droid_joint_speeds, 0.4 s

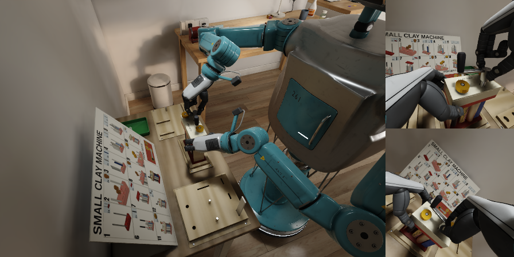R joints 88 41 -72 124 52 -97 76, 488 -139 218, 1 0 -100, 100 -2 1, 2, tips 21 35 122, 16 59 124, 7 45 63. L joints 61 24 -68 109 30 -56 94, 502 -70 145, -2 -71 -70, -100 3 0, 49, tips 17 -14 124, 23 -82 125, 3 -75 125. Torso joints 283. Base. Camera 658 340 667, -22 -65 -72, -94 35 -3

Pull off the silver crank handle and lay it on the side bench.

[0.06, -0.01, 0.05, -0.01, 0.08, -0.05, -0.02, 1.00, -0.007, -0.033, 0.023, -0.008, 0.031, 0.024, 0.000, 0.000, 0.000, 0.02, 0.00, 0.01, 0.02, 0.02, -0.03, 0.00, 0.63, -0.008, 0.037, 0.019, -0.001, -0.026, 0.009, 0.000, -0.013, 0.005, 0.000, 0.000, 0.000, 0.000]
